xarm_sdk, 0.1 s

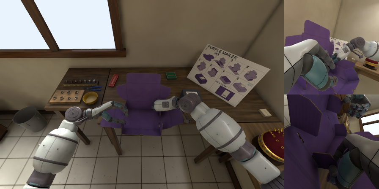R 622 -115 55, 62 2 -79, -3 100 0, 0, tips 24 45 133, 28 64 135, 9 56 79. L 496 104 118, -24 -83 -50, -74 49 -46, 23, tips 22 -37 153, 30 -79 154, 6 -81 154. Base. Head 0 49. Camera 130 0 728, 66 0 -75, 0 -100 0
right.set_servo_cartesian([622.2, -114.9, 54.7, -179.9, 38.2, -178.2])
right.set_gripper_position(0)
right.move_thumb(24.2, 45.3, 132.8)
right.move_index(28.0, 63.8, 135.0)
right.move_middle(9.0, 56.0, 78.9)
left.set_servo_cartesian([495.8, 104.5, 117.7, -137.8, -47.2, -157.3])
left.set_gripper_position(162)
left.move_thumb(21.5, -36.8, 152.7)
left.move_index(29.6, -79.1, 154.3)
left.move_middle(6.1, -80.6, 154.2)
base.move(0.0, 0.0, 0.0)
head.move(-0.1, 48.6)

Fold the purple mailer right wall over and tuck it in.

right.set_servo_cartesian([621.5, -114.9, 51.1, -179.7, 38.1, -178.1])
right.move_thumb(26.2, 57.2, 126.0)
right.move_index(30.8, 51.8, 127.0)
right.move_middle(9.0, 56.1, 78.9)
left.set_servo_cartesian([485.0, 101.6, 112.1, -127.0, -57.5, -158.3])
left.set_gripper_position(194)
left.move_thumb(21.0, -34.4, 153.7)
left.move_index(29.6, -82.0, 155.2)
left.move_middle(6.2, -81.6, 154.6)
base.move(-0.1, 0.0, 0.0)
